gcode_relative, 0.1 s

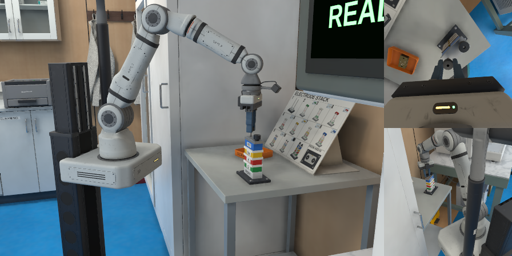R 583 44 177, 0 -1 -100, -12 -99 1, 23. Base. Camera 776 -1106 430, -33 92 -21, 94 34 -2

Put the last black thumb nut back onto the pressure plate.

G91 G1 X0.1 Y-0.4 Z-2.6 A0.0 B0.0 C0.0 S14.8
